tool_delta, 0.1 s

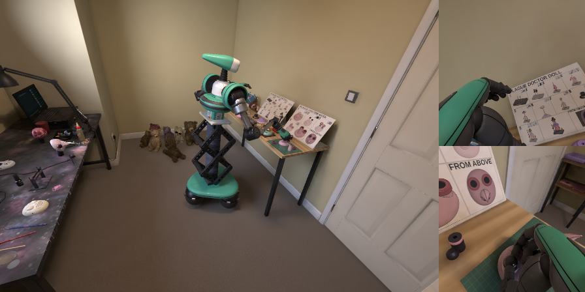R 655 745 1480, 32 89 33, 71 0 -70, 8, tips 18 30 107, 18 63 108, 6 44 68, -10 41 61, -21 40 55. L 328 465 2017, 67 74 7, -65 63 -42, 96, tips 15 12 123, 21 -106 124, 4 -106 125, -13 -107 122, -28 -104 102. Base. Camera 782, 3 50 86, 100 -6 0

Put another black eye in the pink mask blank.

R500501500500500500501t500499500i500501500m500500501r500500500l500500500 L500500500t500500500 B500500500
